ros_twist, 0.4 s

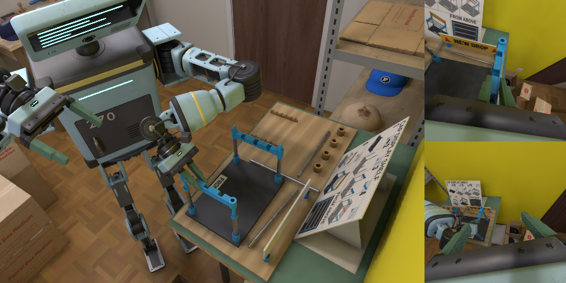R 447 -100 511, 61 56 -56, 70 -71 5, 110. L 472 128 225, 65 30 -70, 42 -91 0, 17. Base. Camera 1010 -37 937, -66 27 -70, 47 88 -10

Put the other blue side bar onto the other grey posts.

right_twist: {linear: {x: 0.000, y: 0.000, z: 0.000}, angular: {x: 0.00, y: 0.00, z: 0.00}}
right_gripper: {position: 0.110}
left_twist: {linear: {x: 0.002, y: 0.001, z: -0.068}, angular: {x: 0.00, y: 0.00, z: 0.00}}
left_gripper: {position: 0.000}
cmd_vel: {linear: {x: 0.000, y: 0.000}, angular: {z: 0.000}}
